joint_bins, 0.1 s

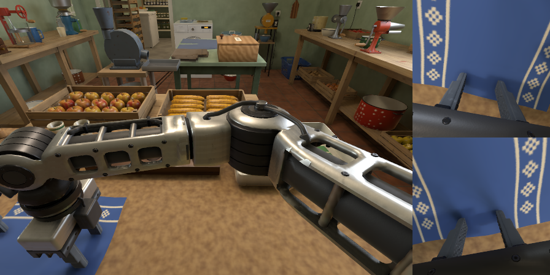R joints 86 -13 -90 77 85 -90 13, 353 155 796, 0 0 -100, 98 -21 0, 48. L joints 86 73 -90 110 88 -87 -65, 397 341 796, 0 0 -100, -98 22 0, 48. Torso joints 273. Base. Head -12 35. Camera 126 -18 1164, 80 -17 -57, -21 -98 0

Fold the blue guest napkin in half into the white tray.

128 128 128 128 128 128 128 111 127 128 128 128 127 129 128 111 128 128 128 128 128 128
